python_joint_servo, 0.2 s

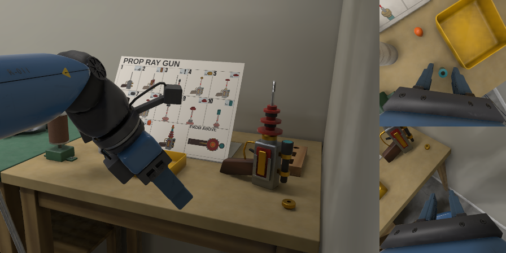R joints -42 -34 123 -30 -64 -126, 327 -130 116, 61 -5 -79, -9 -100 0, 31. L joints 14 -22 106 7 -65 159, 360 260 27, 34 -3 -94, -9 -100 -1, 45. Torso joints 841. Base. Camera 90 -549 356, 51 82 -27, 85 -52 2
right.servo_j([-0.726, -0.589, 2.147, -0.521, -1.122, -2.200])
right.gripper.move(0.031)
left.servo_j([0.243, -0.385, 1.856, 0.118, -1.142, 2.775])
left.gripper.move(0.045)
torso.move(0.841)
base.move(0.000, 0.000, 0.000)

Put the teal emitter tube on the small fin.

left.gripper.move(0.005)
